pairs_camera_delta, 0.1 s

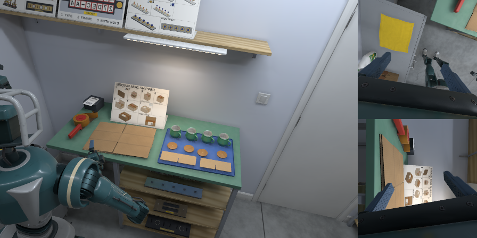R -484 177 1325, -27 -56 78, -13 -78 -61, 110. L -912 -109 1166, -10 80 59, 99 14 -3, 110. Base. Camera 1104, 10 -80 -59

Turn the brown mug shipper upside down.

R: position x=+33 y=+35 z=+0 rotation rx=-6.4 ry=+3.8 rz=+9.1 | L: position x=+0 y=+0 z=+0 | base forward=+0 left=+0 turn_left=+0.0
